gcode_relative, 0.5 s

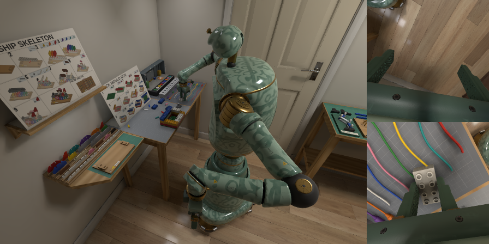R 358 -501 21, 0 0 -100, -76 65 0, 31. L 215 470 84, 0 0 -100, 0 100 0, 110. Base. Camera 227 824 792, 8 -79 -61, -100 -10 0

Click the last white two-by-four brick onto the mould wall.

T1 G91 G1 X2.8 Y16.8 Z50.2 A0.0 B0.0 C6.0 S0.0
